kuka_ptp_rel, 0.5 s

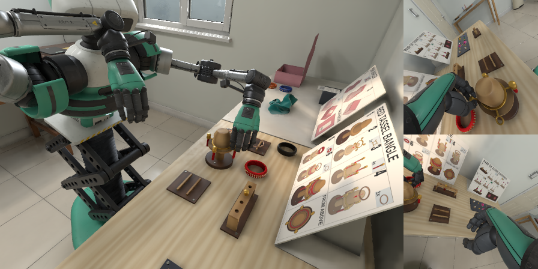R joints 151 45 -98 137 97 -99 111, 371 -109 224, 0 0 -100, 91 -42 0, 23, tips 15 28 125, 21 66 125, 4 66 125, -13 67 122, -28 68 109. L joints 87 39 -63 82 100 -76 -40, 585 98 87, -3 -3 -100, -21 98 -2, 3, tips 16 -37 124, 22 -55 125, 4 -57 124, -12 -51 122, -28 -53 109. Torso joints 157. Base. Camera 765 -470 503, -40 73 -55, 86 51 6

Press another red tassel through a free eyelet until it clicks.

R: PTP_REL {A1 0.17, A2 0.04, A3 0.18, A4 0.38, A5 0.25, A6 -0.08, A7 0.35}
R: GRIP(23.5)
L: PTP_REL {A1 1.56, A2 1.13, A3 -0.79, A4 1.82, A5 1.14, A6 -0.10, A7 1.40}
L: GRIP(0.0)
